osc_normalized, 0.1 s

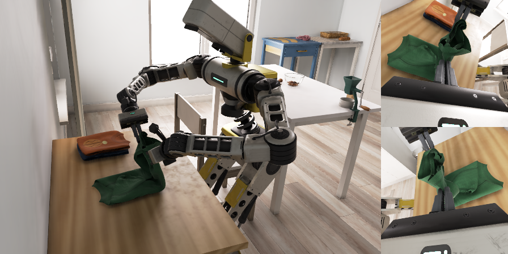R 431 -43 150, 2 81 -58, 98 -13 -14, 4. L 429 107 151, 5 -81 -58, -98 -16 14, 3. Base. Camera 803 1041 710, -44 -80 -41, -88 47 3

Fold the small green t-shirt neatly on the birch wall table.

[0.042, -0.003, -0.033, 0.012, 0.072, -0.066, 0.99, 0.040, 0.002, -0.029, -0.013, 0.086, 0.067, 0.97, 0.000, 0.000, 0.000]
